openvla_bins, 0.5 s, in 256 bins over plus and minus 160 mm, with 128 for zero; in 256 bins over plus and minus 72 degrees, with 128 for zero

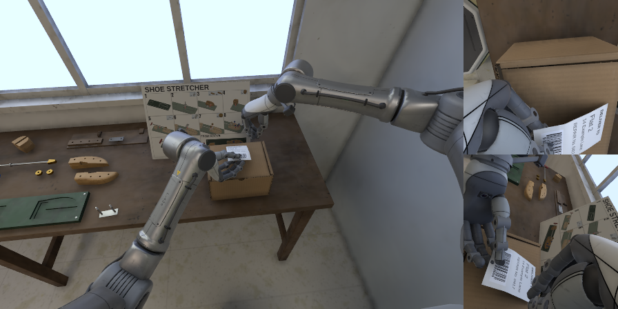R 78 -66 763, 9 67 73, -96 -14 24, 0, tips 18 45 134, 25 57 135, 6 54 135, -11 55 132. L 17 15 757, 79 -26 55, 9 -84 -53, 0, tips 17 -43 134, 25 -55 136, 7 -56 135, -12 -52 131. Base. Head -7 49. Camera 753, 0 -66 -75

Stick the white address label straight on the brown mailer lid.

93 126 150 128 107 104 0 128 128 128 128 128 128 128 128 128 128 128 128 128 128 128 128 128 128 0 128 128 128 128 128 128 128 128 128 128 128 128 128 128 128 128 128
